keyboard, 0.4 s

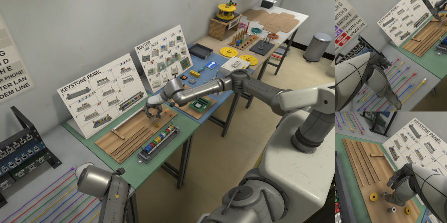R -38 924 891, 1 100 0, -100 1 10, 23, tips 15 31 134, 26 70 135, 7 71 135, -11 44 71. L -235 803 407, 1 100 0, 62 0 -78, 104, tips 9 10 133, 25 -112 135, 6 -113 135, -11 -113 131. Base. Camera 995, 3 71 71, 100 -5 0

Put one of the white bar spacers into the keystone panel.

R> a1 f8 q1
